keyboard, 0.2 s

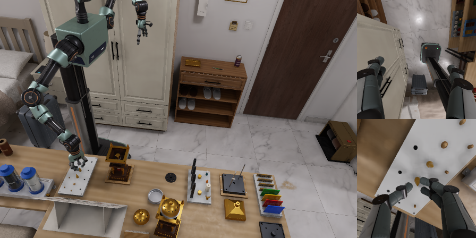R -518 1313 923, 0 100 0, -82 0 -57, 15, tips 0 -17 145, 12 15 146, -12 16 146. L -208 796 1754, 0 100 0, -24 0 -97, 126, tips 0 75 145, 12 -74 147, -12 -74 147. Base. Camera 1377, 6 67 74, 100 -9 0

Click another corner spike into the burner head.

R> f12
